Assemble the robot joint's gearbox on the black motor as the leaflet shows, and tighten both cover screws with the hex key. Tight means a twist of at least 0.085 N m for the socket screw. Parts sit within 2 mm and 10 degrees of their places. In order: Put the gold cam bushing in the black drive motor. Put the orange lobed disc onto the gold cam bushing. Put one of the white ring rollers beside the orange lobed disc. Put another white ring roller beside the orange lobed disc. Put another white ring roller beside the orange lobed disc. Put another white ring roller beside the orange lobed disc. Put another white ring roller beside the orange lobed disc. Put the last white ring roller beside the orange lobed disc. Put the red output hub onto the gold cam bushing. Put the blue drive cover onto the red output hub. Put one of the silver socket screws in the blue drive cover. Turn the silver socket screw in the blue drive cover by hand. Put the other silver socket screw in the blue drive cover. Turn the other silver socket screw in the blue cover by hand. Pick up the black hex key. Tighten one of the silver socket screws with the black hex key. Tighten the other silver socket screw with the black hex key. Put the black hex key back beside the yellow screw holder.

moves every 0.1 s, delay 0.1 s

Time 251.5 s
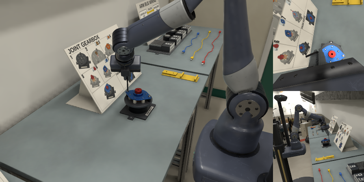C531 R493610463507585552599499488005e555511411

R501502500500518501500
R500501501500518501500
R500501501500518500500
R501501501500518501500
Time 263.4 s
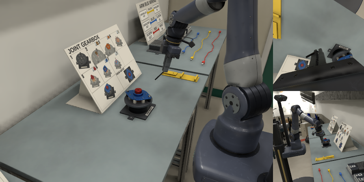C531 R538617493475597495518500402005e575510430

R534515531499522525500
R536516532501522525500
R536516533503520522500
R536516533504518521500
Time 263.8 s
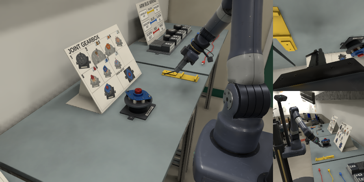C531 R553624507442581509485500401005e586514442

R535517532505517519500
R534519531505516517500
R530520526505513513500
R524518520504509509500
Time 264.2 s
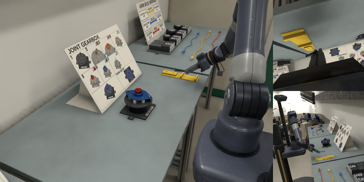C531 R569632521427561530461499408005e599524456

R515515513503506506500
R507511506502503504500
R503506502
hold
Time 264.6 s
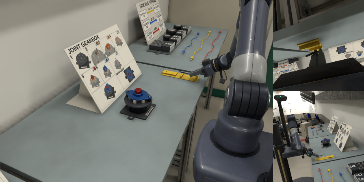C531 R575638525425554538455499411005e607532463

hold
R499499499
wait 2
R499499499
R498499499
hold
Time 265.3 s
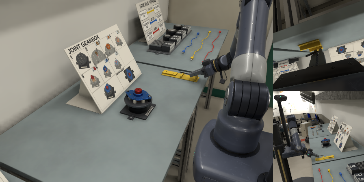C531 R575638525425554538455499411005e607533464

hold
hold
R500501499500500498500
R500504500499501495500
R500505500498501495500
